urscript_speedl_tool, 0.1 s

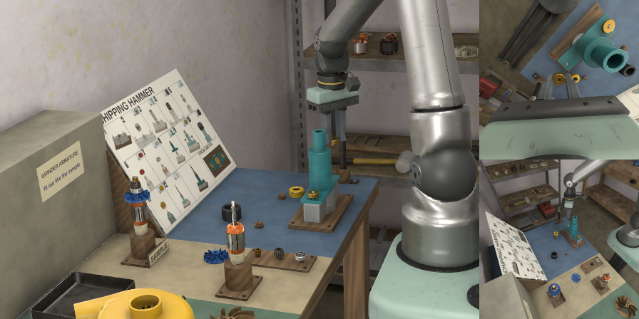R 175 601 1720, 0 100 0, -87 0 -49, 25. Camera 757, -2 35 94, 100 7 0

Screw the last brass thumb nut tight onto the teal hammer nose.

speedl(in_tool([0.012, 0.045, 0.134, 0.00, 0.00, 0.08]), a=5)
rq_move(255)
